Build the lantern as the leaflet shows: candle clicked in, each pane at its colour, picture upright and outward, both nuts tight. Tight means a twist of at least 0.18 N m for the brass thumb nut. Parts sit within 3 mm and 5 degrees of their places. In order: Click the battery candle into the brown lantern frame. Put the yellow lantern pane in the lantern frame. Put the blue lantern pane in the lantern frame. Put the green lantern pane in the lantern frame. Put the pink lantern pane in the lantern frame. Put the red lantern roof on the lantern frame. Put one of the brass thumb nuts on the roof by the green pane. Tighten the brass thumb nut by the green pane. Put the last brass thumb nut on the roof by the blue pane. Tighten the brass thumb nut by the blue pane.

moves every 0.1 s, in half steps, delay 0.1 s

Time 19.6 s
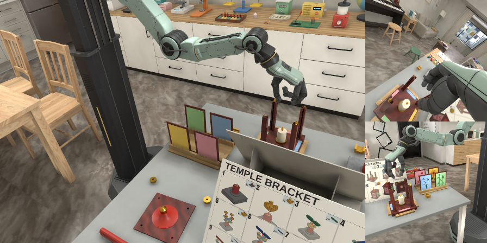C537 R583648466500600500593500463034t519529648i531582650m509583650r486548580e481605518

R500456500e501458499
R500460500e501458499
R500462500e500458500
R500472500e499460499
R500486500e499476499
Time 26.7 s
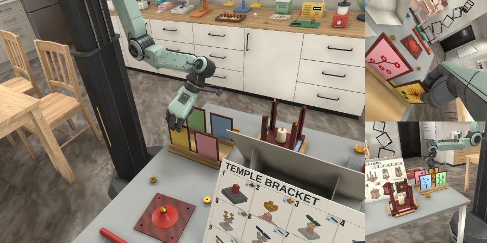C537 R477674466469593520445500416000t520545648i531564650m508564649r487548573e443614538

R500496500r500501497
R500476500r500501497
R499454501
R501444501500490500500r499501498
R503444503501478501500
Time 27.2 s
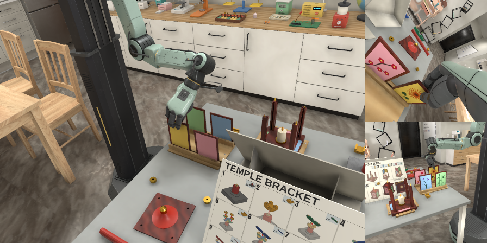C537 R477665466468593519448500415000t520545648i530563650m509564649r487549569e442614539

R502458504500470503500
R504474504500464503500r500502499
R506482505501462501500
R506480505500464500500
R509476505499464501500
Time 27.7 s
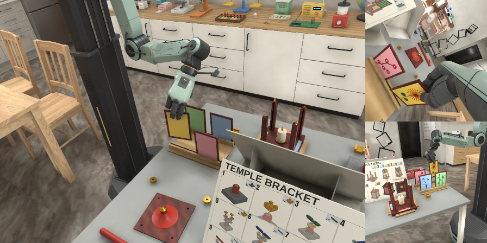C537 R478657467462592508478500402000t520545648i530564650m509564649r486552568e436616545

R510474507499464501500
R513474507500464500500
R514474505500464500500
R517472505500462500500
R519472506501462501500
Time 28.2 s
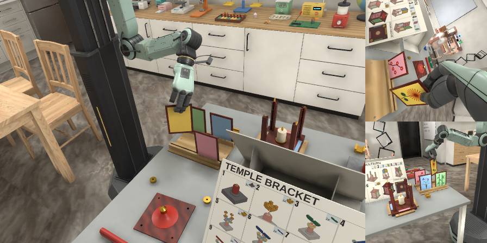C537 R482649468461592494514499401000t520545648i530564650m509564649r486552568e429616551

R520470505500464500500
R523470505500464500500
R526468505500464500500
R528466502500464500500
R531466502500464500500
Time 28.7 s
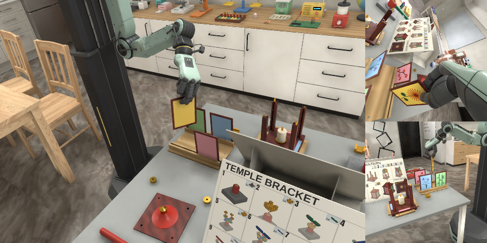C537 R489640469465591481548500412000t520545648i530564650m509564649r486552568e427616552

R534466502501464499500
R537464499501464499500
R540464499500464500500
R542464498500464500500
R547464497501464499500
